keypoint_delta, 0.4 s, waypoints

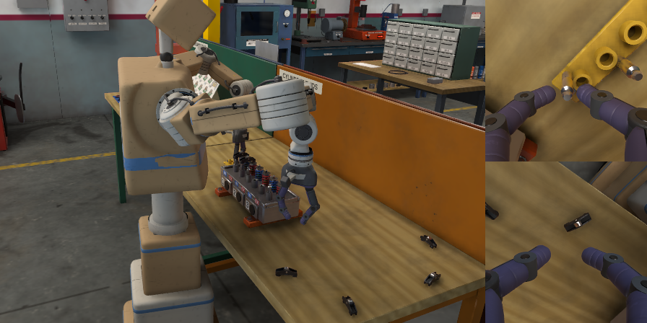R 149 547 1011, 0 100 0, -83 0 56, 28, tips 0 -22 146, 0 22 146. L 4 690 1734, 0 100 0, 33 0 94, 19, tips 0 18 146, 0 -17 146. Base. Camera 750, 1 37 93, 100 -3 0

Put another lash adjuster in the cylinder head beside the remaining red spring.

R500500500496500502504500497t500499500i500500500 L500510500499501497502501505t500499500i500501500 B500500500
